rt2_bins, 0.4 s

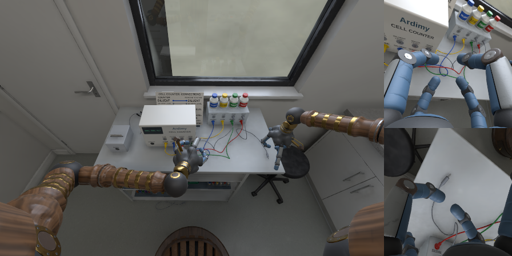R 627 -496 934, 0 0 -100, 22 98 0, 22, tips 0 -21 163, 146 0 157, 0 21 163, -143 0 161. L 538 -9 1084, 85 -23 -48, 38 -39 84, 56, tips 0 38 179, 37 0 179, 0 -38 179, -38 0 179. Base. Head 0 50. Camera 112 0 1745, 64 0 -77, 0 -100 0

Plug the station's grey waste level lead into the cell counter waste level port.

0 126 127 121 128 128 128 226 128 128 128 128 128 128 128 128 128 128 128 128 129 127 128 128 128 128 181 128 128 128 128 128 128 128 128 128 128 128 128 128 128 128 128 128
